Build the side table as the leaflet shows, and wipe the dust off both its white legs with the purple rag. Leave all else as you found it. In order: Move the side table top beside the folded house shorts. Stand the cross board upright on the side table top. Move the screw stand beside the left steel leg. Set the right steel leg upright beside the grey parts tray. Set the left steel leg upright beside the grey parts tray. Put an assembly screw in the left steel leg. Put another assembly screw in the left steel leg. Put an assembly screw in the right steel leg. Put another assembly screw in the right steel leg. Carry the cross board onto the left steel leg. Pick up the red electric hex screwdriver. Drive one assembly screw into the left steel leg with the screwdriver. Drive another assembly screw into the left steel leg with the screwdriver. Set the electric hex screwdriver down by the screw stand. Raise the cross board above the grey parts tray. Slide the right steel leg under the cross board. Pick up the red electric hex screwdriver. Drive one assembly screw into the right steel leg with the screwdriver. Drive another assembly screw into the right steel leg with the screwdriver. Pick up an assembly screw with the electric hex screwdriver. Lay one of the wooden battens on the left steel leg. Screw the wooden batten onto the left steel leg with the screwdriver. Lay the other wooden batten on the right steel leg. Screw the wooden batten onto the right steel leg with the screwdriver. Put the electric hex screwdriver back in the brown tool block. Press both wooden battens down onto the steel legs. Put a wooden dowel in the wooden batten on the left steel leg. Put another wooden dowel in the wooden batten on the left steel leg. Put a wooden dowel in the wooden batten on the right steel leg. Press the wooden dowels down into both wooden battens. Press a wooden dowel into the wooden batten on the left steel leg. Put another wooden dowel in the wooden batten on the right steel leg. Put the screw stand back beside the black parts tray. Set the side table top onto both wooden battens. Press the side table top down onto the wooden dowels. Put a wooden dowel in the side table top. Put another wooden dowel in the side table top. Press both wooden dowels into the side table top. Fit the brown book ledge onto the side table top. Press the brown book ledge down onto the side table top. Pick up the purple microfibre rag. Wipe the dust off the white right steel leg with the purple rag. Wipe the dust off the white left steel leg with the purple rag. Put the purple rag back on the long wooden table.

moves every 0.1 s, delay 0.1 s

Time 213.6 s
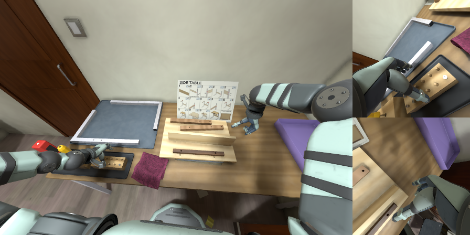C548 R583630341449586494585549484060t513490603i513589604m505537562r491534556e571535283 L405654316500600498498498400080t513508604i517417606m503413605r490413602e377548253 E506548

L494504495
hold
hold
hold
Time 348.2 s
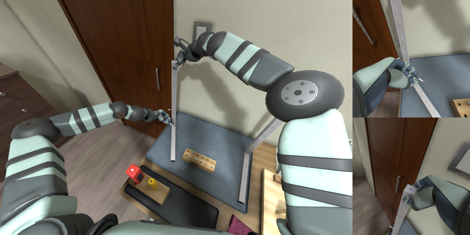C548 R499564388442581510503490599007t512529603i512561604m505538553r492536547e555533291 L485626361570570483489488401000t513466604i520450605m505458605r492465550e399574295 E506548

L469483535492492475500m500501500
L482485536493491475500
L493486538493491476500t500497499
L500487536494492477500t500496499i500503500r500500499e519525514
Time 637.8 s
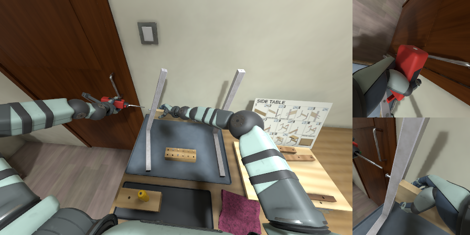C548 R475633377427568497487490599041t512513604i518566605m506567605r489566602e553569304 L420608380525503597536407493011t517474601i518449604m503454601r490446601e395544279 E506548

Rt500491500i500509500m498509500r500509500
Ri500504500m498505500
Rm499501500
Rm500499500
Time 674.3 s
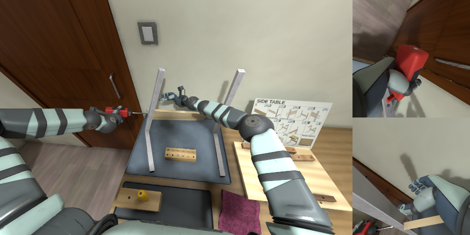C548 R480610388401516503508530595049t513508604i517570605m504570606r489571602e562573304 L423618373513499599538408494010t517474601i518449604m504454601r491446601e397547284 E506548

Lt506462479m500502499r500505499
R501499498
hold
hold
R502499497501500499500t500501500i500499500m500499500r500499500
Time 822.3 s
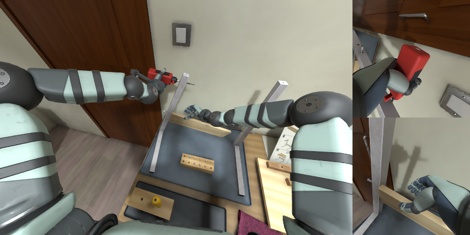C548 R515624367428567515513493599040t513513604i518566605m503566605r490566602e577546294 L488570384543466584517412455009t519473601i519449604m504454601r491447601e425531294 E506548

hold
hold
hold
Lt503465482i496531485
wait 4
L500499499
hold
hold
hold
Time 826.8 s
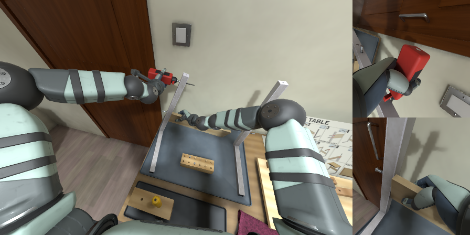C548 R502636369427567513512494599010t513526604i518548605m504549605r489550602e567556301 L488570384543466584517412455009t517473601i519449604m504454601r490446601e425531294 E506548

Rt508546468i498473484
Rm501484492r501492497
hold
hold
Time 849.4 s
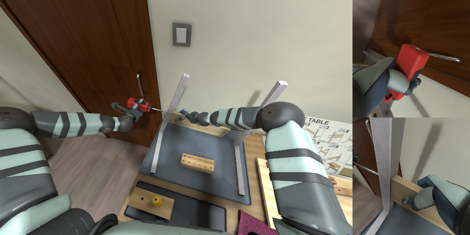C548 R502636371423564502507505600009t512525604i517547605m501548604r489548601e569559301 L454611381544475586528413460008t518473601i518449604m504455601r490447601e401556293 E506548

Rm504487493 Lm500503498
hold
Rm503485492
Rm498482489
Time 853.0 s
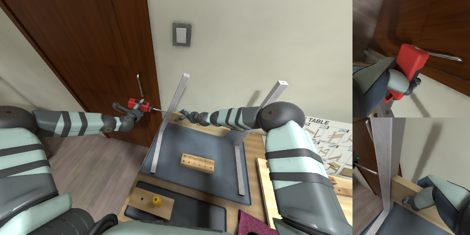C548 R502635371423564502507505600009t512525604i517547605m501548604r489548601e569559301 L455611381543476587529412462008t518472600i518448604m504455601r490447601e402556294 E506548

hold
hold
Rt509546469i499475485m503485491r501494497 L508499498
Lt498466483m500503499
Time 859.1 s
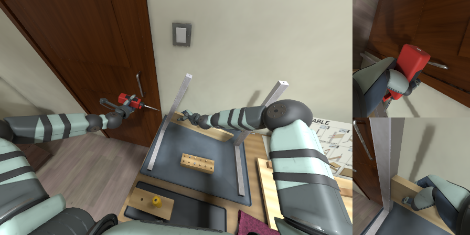C548 R505635370424563512520505598009t513525604i518547605m504548604r490549601e570556300 L444604381544473585528414458008t516472600i519449604m503455601r490446601e394555285 E506548

R505497498500505500500
R504498498501504501500
R503500498501503501500
R502502498500502500500
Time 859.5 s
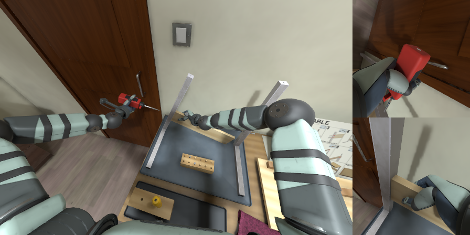C548 R507635370425563517526505596009t512525604i518547605m504548604r490549601e571556299 L444604381544473585528414458008t516472600i519449604m503455601r490446601e394555285 E506548

Rr500496499
R502502498
hold
Rr501495498
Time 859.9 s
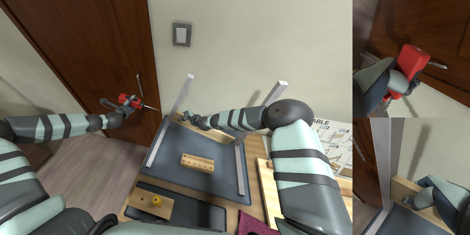C548 R507636370425564518527505596009t513525604i518547605m504548604r489549601e570556300 L444604381545473585528414458008t516472600i519449604m503455601r490446601e394555285 E506548

hold
hold
hold
Lt506466482
hold
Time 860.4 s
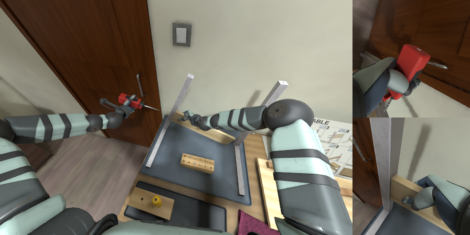C548 R507636370425564518527505596009t513525604i518547605m504548604r490549601e571556300 L444604381544473585528414458008t517472600i519449604m504455601r490447601e394555285 E506548

hold
hold
hold
hold
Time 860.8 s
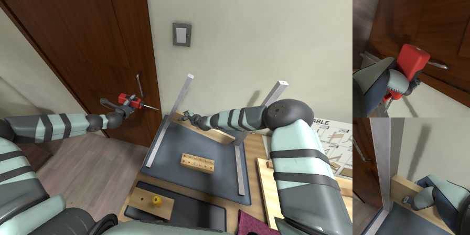C548 R507636370425564518527505596009t513525604i518547605m504548604r490549601e570556300 L444604381545473585528414458008t518472600i518449604m504455601r490447601e394555285 E506548

hold
hold
hold
hold
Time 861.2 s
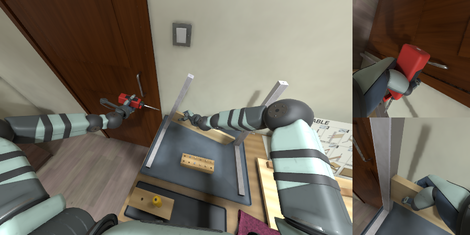C548 R507636370425564518527505596009t513525604i518547605m504548604r490549601e570556300 L444604381545473585528414458008t518472600i518449604m504455601r490447601e394555285 E506548

hold
hold
hold
hold
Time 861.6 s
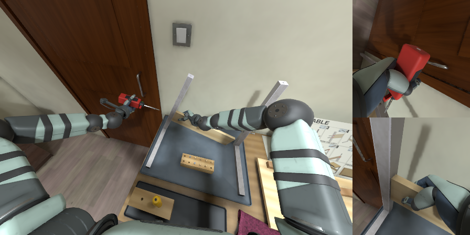C548 R507636370425564518527505596009t513525604i518547605m504548604r490549601e571556300 L444604381544473585528414458008t518472600i518449604m504455601r490447601e394555285 E506548

Rt505534484i499482491m500489494r500497499
Rt501509498i500496499m500497499r500499500
Rt500499500i500501500m501500500r500501500
Rm501501500
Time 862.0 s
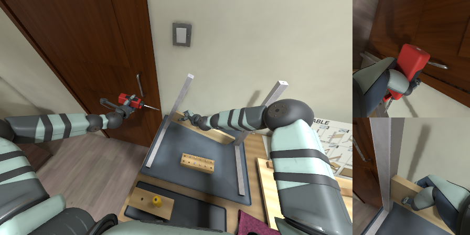C548 R507636371425564518527504596012t513523605i518548605m504548605r490549601e570556300 L444604381544473585528414458008t518472600i518449604m504455601r490447601e394555285 E506548

R501502498t500500499i500501499r500501500
Ri500501500m500501500r500502500
Rt500498499i500504500m500504500r500504500
Rt500496499i500508500m500508500r500508500
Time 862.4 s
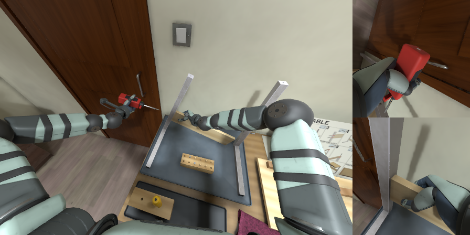C548 R507636371425564518527505596016t513521604i518550605m504550605r490552601e570556300 L444604381545473585528414458008t518472600i518449604m504455601r490447601e394555285 E506548

Rt500493500i500510500m500511500r500511501
Rt500493501i500512501m500512501r500512501
Rt500492501i500512501m500512501r500512501
Rt500492500i500511500m500510500r500511500
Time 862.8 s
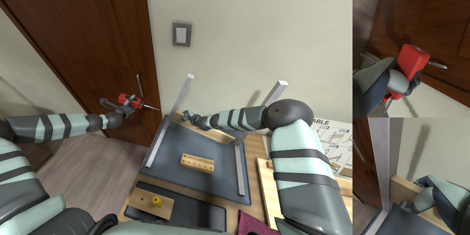C548 R507636371425564518527505596038t513513604i518564606m504564605r490565602e570556300 L444604381545473585528414458008t518472600i518449604m504455601r490447601e394555285 E506548

Rr500506500
Rt500497500
hold
hold
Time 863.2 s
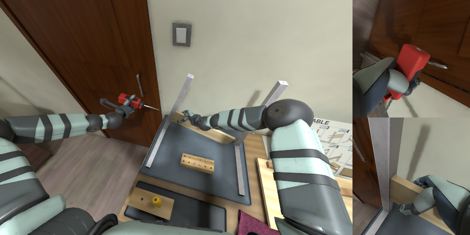C548 R507636371425564518527505596050t513508604i518571605m504570605r490571602e570556300 L444604381544473585528414458008t518472600i518449604m504455601r490447601e394555285 E506548

hold
hold
hold
hold
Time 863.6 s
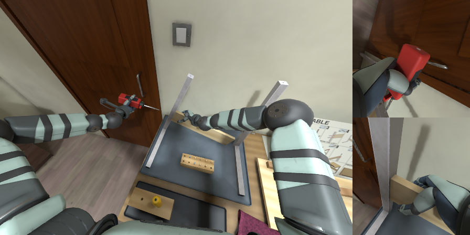C548 R507636371425564518527505596050t513508604i518571605m504571605r490571602e570556300 L444604381544473585528414458008t518472600i518449604m504455601r490447601e394555285 E506548

hold
hold
R501501497
R504499497
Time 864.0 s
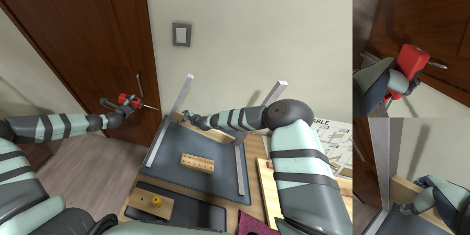C548 R507636371425564518527505596050t513508604i518571605m504571605r490571602e570556300 L444604381544473585528414458008t518472600i518449604m504455601r490447601e394555285 E506548

R508495496
R516488494
R522481493
R526477492
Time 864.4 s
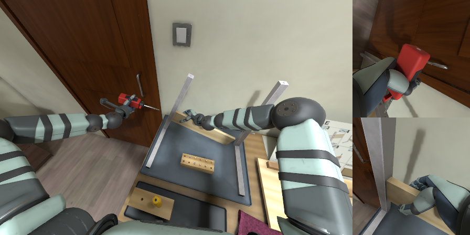C548 R513631369425563518527505596050t513508604i518571605m504571605r490571602e576551297 L444604381545473585528414458008t518472600i518449604m504455601r490447601e394555285 E506548

R526476490
R521474486
R515473483
R510473481
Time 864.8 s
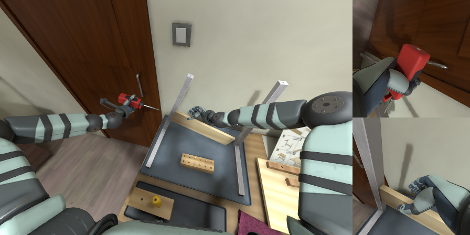C548 R521622364425563518528505596050t513508604i518571605m504571605r490571602e582544292 L444604381545473585528414458008t518472600i518449604m504455601r490447601e394555285 E506548

R507476483 Lt505466483i497534483m500503498
R505484488
R503492493
hold
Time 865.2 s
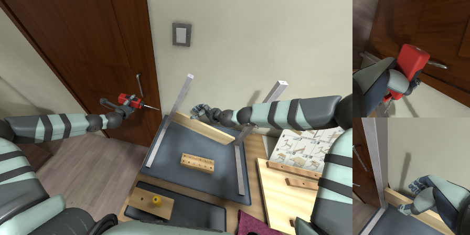C548 R524613359425563518527505596050t513508604i518571605m504571605r490571602e587536284 L444604381544473585528414458008t518472600i518448604m503455600r490447601e394555286 E506548

hold
hold
hold
R506486486502496508500 L502498496501501501500
R512474473504491515500 L504499493503504503500
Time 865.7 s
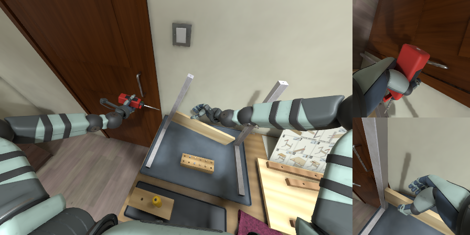C548 R524612358424562518526505596050t513508604i518571605m504571605r490571602e590536282 L444604381545473585528414458008t518472600i518448604m503455600r490447601e394555285 E506548

R516470468505489518500e549517471 L510499486506509508500
R516470468505489519500e544521471 L514499480510513511500
R514470469505489519500 L515500476513516513500e496510498
R511472471505489517500 L515501475514518514500e497509499
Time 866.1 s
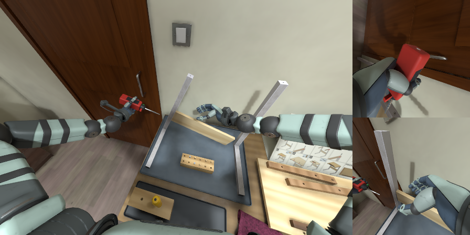C548 R529598345408538508510503599050t513508604i518571605m504571605r490571602e609543269 L449604375560470574531423444008t518472600i518448604m503456600r490447601e391558284 E506548

R507482482503493511500 L515500475515518515500
R503494493 L516499474515518515500
L516499474515518515500m500501500r500505498
L516500475515518515500
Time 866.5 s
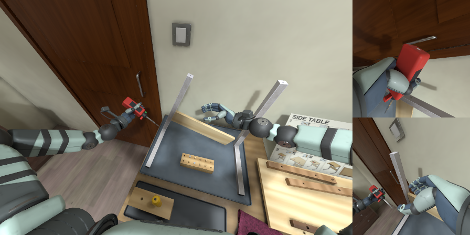C548 R532592339403526502502500600050t513508604i518571605m504571605r490571602e613546265 L457605363584473548527444421008t518472600i518448604m503456600r490447601e389561282 E506548

L517499475515519515500
L518499475514519515500
L519498475514518515500
L519498474515518515500
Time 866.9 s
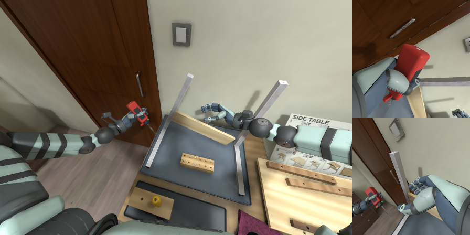C548 R532592339403526502502500600050t513508604i518571605m504571605r490571602e613546265 L464606353596484521515465408008t518472600i518448604m503455601r490448600e389561282 E506548

L519499474514518515500
L518498475514518515500
R501499499501500500500 L518498476513517514500
L516498479512515513500
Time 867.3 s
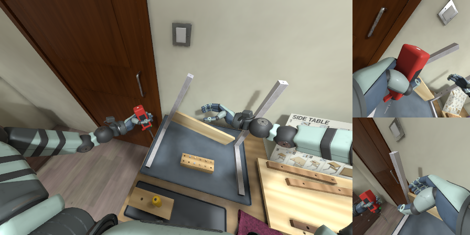C548 R532592339403526502502500600050t513508604i518571605m504571605r490571602e613546265 L473606340599508490491489401008t518473600i518448604m503455601r490448600e393554283 E506548

L511498485508511509500
L506498491505506505500
hold
L500499498t504466483m500503498r500504499
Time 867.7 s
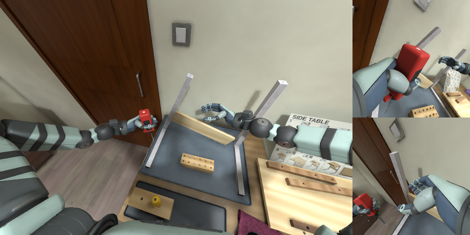C548 R532592339403526502502500600050t513508604i518571605m504571605r490571602e613546265 L477606335595520478478498403008t518473600i518448604m503455601r490448600e394550284 E506548

hold
hold
Lm501501499
hold
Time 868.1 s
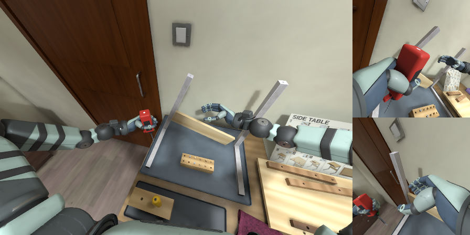C548 R532592339403526502502500600050t513508604i518571605m504571605r490571602e613546265 L477606334595520478478498403008t517473600i518448604m503456600r490447600e395550284 E506548

hold
hold
hold
L500499499 B499497498
B495489493
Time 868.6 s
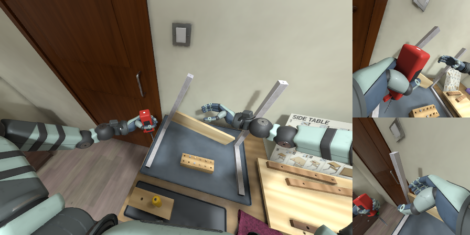C548 R532592339403526502502500600050t513508604i518571605m504571605r490571602e613546265 L477607334595520478478498402008t517472600i518448604m504455600r490447600e395550284 E506548

B490477486
B485465480
B480455474
B477448469
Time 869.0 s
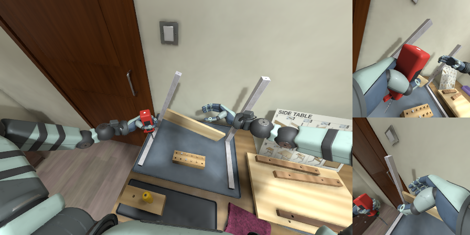C548 R533592338403526502502500600050t513508604i518571605m504571605r490571602e613546266 L478607334595520478478498403008t517472600i518448604m504455600r490447600e393550284 E506548

B475444466
B474444466
B475446468
B478450470
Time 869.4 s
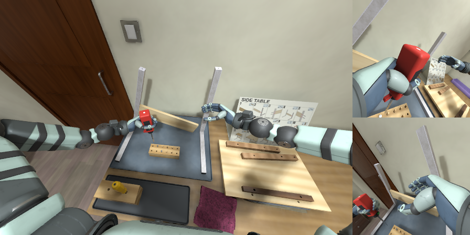C548 R531592339403525502502500600050t513508604i518571605m504571605r490571602e613546265 L476606334595520478478498403008t517472600i518448604m504455600r490447600e394550284 E506548

B481457474
B484464480
L504497490501501501500 B487473490
B493486496
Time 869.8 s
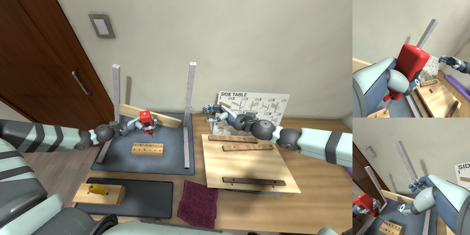C549 R534593333404526501502501600050t513508604i518571605m504571605r490571602e619546253 L480608329596519478478496403008t517472600i518448604m504455600r490447600e398549274 E506548

hold
Li497534482m500501501
hold
hold
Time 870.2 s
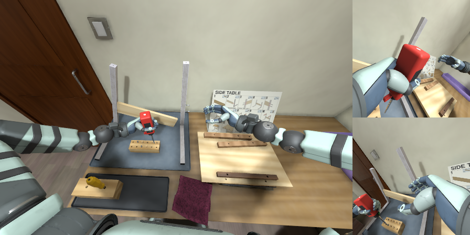C548 R534591333403526502502499600050t513508604i518571605m504571605r490571602e620547256 L479606329595520477477498403008t517472600i518449603m504455601r490447600e398548278 E506548

R510502499 Lm500503499
L509497495
hold
hold
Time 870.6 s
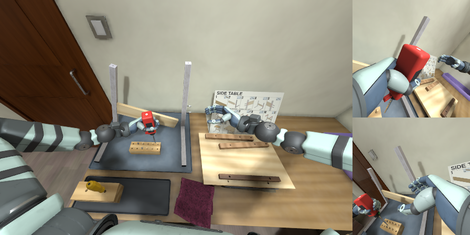C549 R536592333403525502502500600050t513508604i518571605m504571605r490571602e621548253 L481606328595521477477498403007t517473600i518450603m504455601r490447600e399548277 E506548

hold
R499500497500500500500 L495500497 B500500500
L491502496500502501500
L479505497500504501500
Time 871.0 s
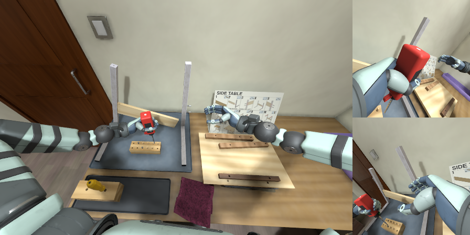C548 R535591333403525501501499600050t513508604i518571605m504571605r490571602e622547254 L480606328595520477477498403007t517473600i518450603m504455601r490447600e399548277 E506548

L466508498500505500500
L457509497501507500500
L454510496501507500500
L462512495500506500500
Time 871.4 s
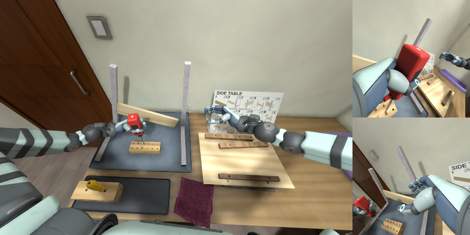C549 R535591333403524501501500600050t513508604i518571605m504571605r490571602e621547254 L461611328593520468468498405007t517473600i518450603m504455601r490447600e393553271 E506548

L473513495500505500500
L487513496
L498512496
L503508495
